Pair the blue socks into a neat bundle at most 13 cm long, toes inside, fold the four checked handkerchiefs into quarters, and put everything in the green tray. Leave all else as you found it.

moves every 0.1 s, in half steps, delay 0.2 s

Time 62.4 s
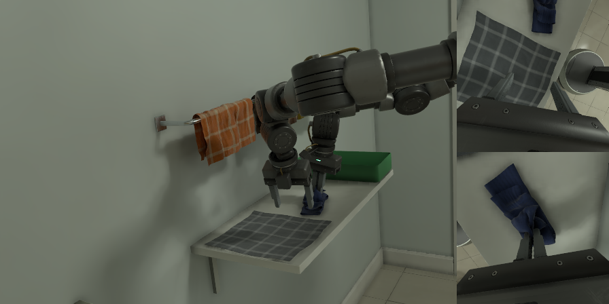C513 R555620603482598512418479553005e628550607 L533607546513594531593500462076e544523470

Re490466507
Re486458505
Re484444508
Re488454506
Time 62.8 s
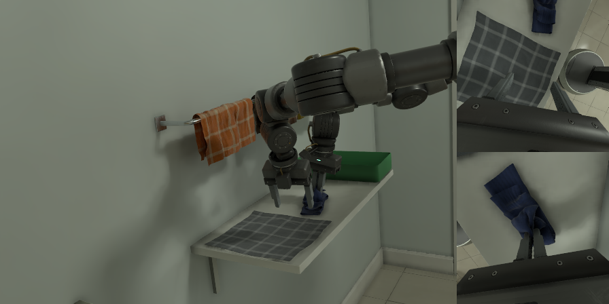C513 R555620603483598511418479553005e627548608 L533607546513594531593500462076e544523470

Re493470502
Re493468502
Re493468500
Re493464500
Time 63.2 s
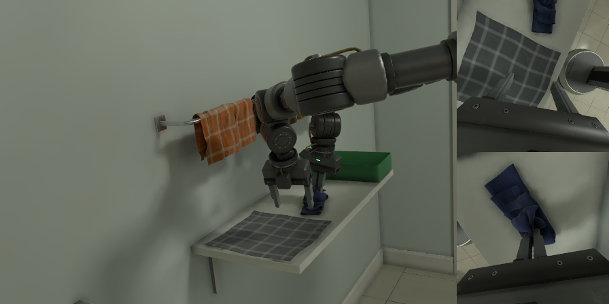C513 R555620603483598512418479553005e625539609 L533607546513594531593500462076e544523470

Re494464498
R502496501e494470501
R502490501497500500500e497478508
R505484504
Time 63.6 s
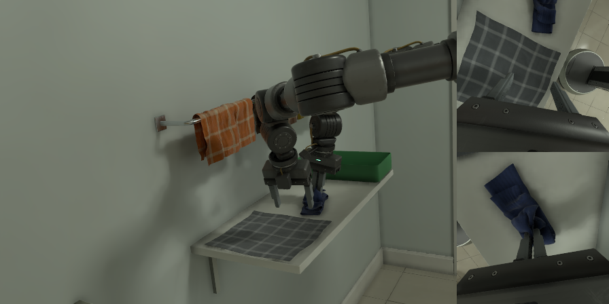C513 R555620603483598512418479553005e622531608 L533607546513594531593500462076e544523470

R507478508494502501500
R509474509493504500500
R512474511491506499500
R515476513491508499500
